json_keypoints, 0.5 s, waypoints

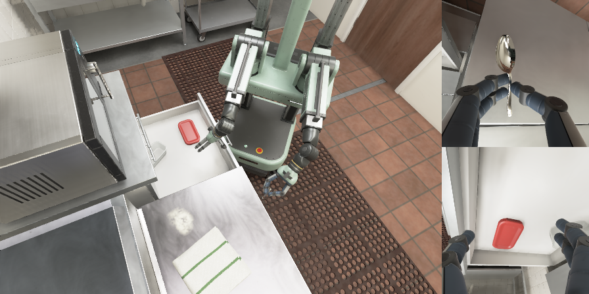R 466 -232 149, -9 -40 -91, 92 -38 8, 119, tips 0 -70 145, 12 67 147, -12 67 147. L 657 144 230, 69 -36 -63, 44 90 -3, 1, tips 0 1 142, 12 -15 148, -12 -18 147. Camera 1086 20 1239, -49 -14 -86, -35 94 5
{"right": {"points": [477.1, -184.4, 258.7, 402.1, -205.5, 143.8, 530.5, -259.1, 154.6], "thumb": [0.0, -69.9, 144.9], "index": [11.5, 66.7, 146.8], "middle": [-11.5, 66.7, 146.8]}, "left": {"points": [575.0, 187.3, 305.8, 661.9, 153.8, 229.5, 652.9, 135.1, 230.2], "thumb": [0.0, 1.4, 142.3], "index": [11.5, -14.8, 147.5], "middle": [-11.5, -18.0, 147.3]}}

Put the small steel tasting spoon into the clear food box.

{"right": {"points": [470.7, -323.5, 256.0, 457.4, -283.0, 124.2, 526.0, -399.3, 154.1], "thumb": [0.0, -68.1, 145.3], "index": [11.5, 66.6, 146.9], "middle": [-11.5, 66.6, 146.9]}, "left": {"points": [575.0, 187.3, 306.1, 661.7, 153.5, 229.7, 653.0, 135.5, 230.4], "thumb": [0.0, -0.3, 140.5], "index": [11.5, -13.2, 146.9], "middle": [-11.5, -15.7, 146.7]}}
